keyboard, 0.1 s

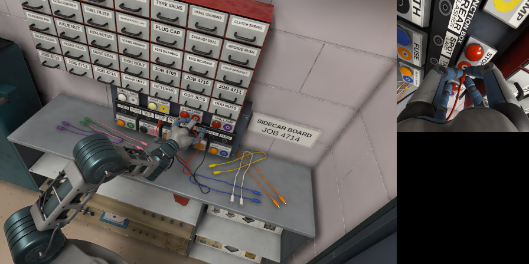R 80 723 777, 47 6 88, 32 -94 -11, 6, tips 0 -13 157, 20 0 157, 0 13 156, -54 0 166. Base. Camera 1644, 10 70 71, 99 -14 0

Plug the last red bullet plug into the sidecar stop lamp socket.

> w1 x6
